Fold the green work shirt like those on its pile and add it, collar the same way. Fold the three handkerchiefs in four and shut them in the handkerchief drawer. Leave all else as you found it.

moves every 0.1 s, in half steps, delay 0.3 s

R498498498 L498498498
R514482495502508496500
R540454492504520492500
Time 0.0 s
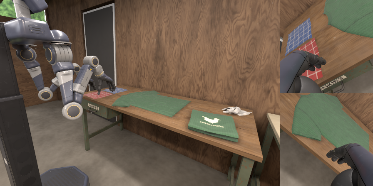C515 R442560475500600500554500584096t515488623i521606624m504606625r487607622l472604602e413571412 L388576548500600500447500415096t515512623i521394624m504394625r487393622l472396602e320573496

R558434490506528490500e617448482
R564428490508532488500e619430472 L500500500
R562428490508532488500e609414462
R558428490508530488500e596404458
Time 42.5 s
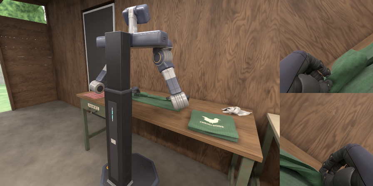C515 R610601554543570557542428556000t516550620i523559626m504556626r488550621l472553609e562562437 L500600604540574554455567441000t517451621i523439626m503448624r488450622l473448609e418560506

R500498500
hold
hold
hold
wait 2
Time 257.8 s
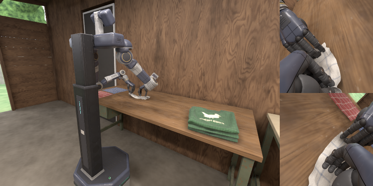C515 R512600592500600500404500527040t515519624i521574625m504574625r487575622l472577609e525552514 L479596605503600499407503536000t514465626i521453625m504452626r487453622l472451610e394573580

R498520498
R498520498
R498518498
R498512500
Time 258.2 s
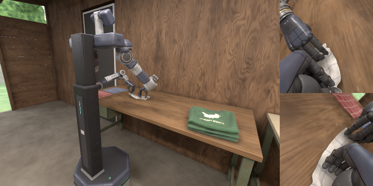C515 R512605592500600500404500527040t515519624i521574625m504574625r487575622l472577609e523553514 L479596605503600499407503536000t514465626i521453625m504452626r487453622l472451610e394573580

R498506500
Ri500501500
hold
Rt500501501
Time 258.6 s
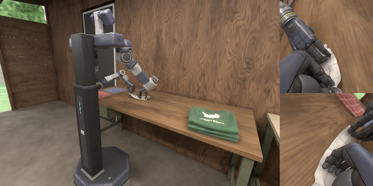C515 R512608592500600500404500527040t515519624i521573625m504574625r487575622l472577609e523554514 L479596605503600499407503536000t514465626i521453625m504452626r487453622l472451610e394573580

Rt500502501i500500501m500499501r500499500l501498500 L500498500
Rt500504500i500499500m500499500r500494500l501494500
R498506498t500506499i500497500m500498500l500493500
R496506498t500507499i500496500r500495500
Ri500497500m500498500
R498506498t500504500i500497500m500498500r500498500l500498500
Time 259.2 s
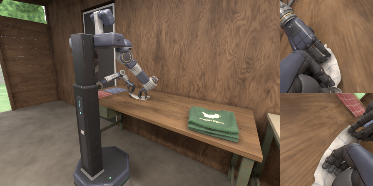C515 R512608592500600500404500527038t515520624i521573625m504573625r487571622l473573609e523554514 L479596605503600499407503536000t514465626i521453625m504452626r487453622l472451610e394573580

R498506498i500497500m500498500r500497500l500498500
Rt500503500m500498500l500497500
R498506498t500503500i500497500m500498500r500498500
R496506498t500503500i500497500m500498500r500498500l500498500e504496502
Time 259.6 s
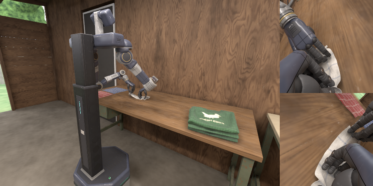C515 R511608592500600501404500527029t515526624i521570625m504570625r487566622l472568609e523554514 L479596605503600499407503536000t514465626i521453625m504452626r487453622l472451610e394573580

Rt500503500i500496500m500498500r500498500l501498500
R498506498t501504500m500498500r500498500l501498500
R498506498t501504499i500497499m500498499r500498500l500497500
Ri500497499m500497499r500497500
Rm500498500l500498500
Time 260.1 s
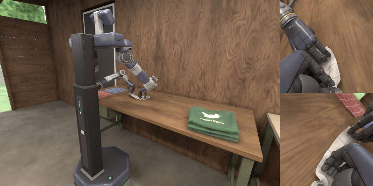C515 R511608592500600501404500527023t515529624i521566625m504567625r487563622l473565609e523553514 L479596605503600499407503536000t514465626i521453625m504452626r487453622l472451610e394573580

Ri500498500
Rt500501500
hold
hold
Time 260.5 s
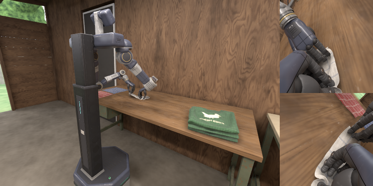C515 R511608592500600501404500527017t515532623i521563624m504564625r487560622l473562609e523553514 L479596605503600499407503536000t514465626i521453625m504452626r487453622l472451610e394573580

R500504498t500504500i500498500m500499500l500499500
R498504498t500504499r500499500
Rt500504499i500497500m500498500
R498504498m500498500r500498500l500499500
R498504498t500502500i500498500
Rm500499500l500499500
R500504498t500502500i500499500m500499500r500499500l500499500
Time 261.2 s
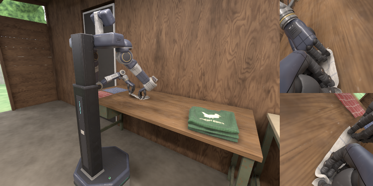C515 R510608592500600501404499527011t516536622i521561624m504563625r487560622l472562609e523553514 L479596605503600499407503536000t514465626i521453625m504452626r487453622l472451610e394573580

R498504498i500498500m500499500r500499500l500498500
Rt500502500m500498500r500499500
R498504498r500499500
Rt500502500i500499500r500498500l500499500
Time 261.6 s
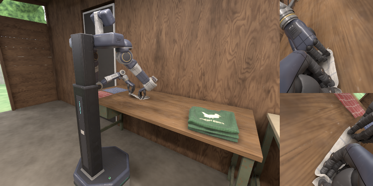C515 R510608592499600501404499527007t516538622i521559624m504561624r487558622l472560609e523554514 L479596605503600499407503536000t514465626i521453625m504452626r487453622l472451610e394573580

Ri500498500m500499500l500498500
Rm500499500
R500504498t500502500m500498500r500499500
Rr500499500
Rt500502499i500498500r500498500l500499500
